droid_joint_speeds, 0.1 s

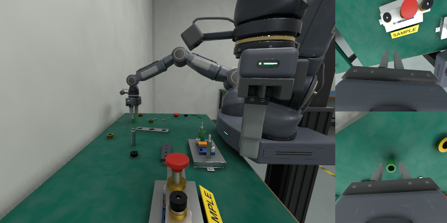R joints 7 63 -1 51 -22 64 20, 643 -280 46, 0 0 -100, -31 -95 0, 44. L joints 51 3 10 103 -18 62 -55, 302 486 217, 0 0 -100, -35 -94 0, 15. Torso joints 507. Base. Camera 413 696 314, 2 -97 -23, -100 -2 1

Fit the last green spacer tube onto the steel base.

[-0.01, 0.00, 0.00, 0.00, 0.00, 0.01, 0.01, 0.97, 0.00, 0.00, 0.00, 0.00, 0.00, 0.00, 0.00, 0.87, 0.000, 0.000, 0.000, 0.00]
